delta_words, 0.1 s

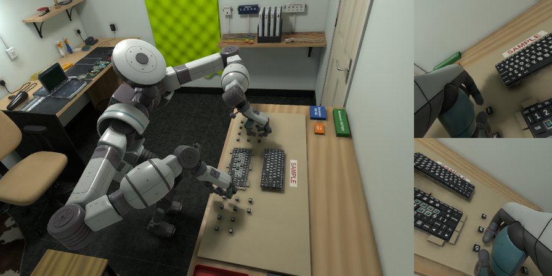R -41 920 697, 1 100 0, 94 -1 -34, 6, tips 24 38 133, 26 76 135, 9 54 93. L 157 915 1045, -1 100 0, -99 -1 15, 7, tips 24 -38 133, 26 -76 135, 8 -54 93. Camera 964, -7 65 76, 99 11 0

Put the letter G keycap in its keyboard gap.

R down 2 tipaway 0 close 1t500502499i500499499m500500499 L down 8 tipaway 0 close 1t500499499i500500500m500500501
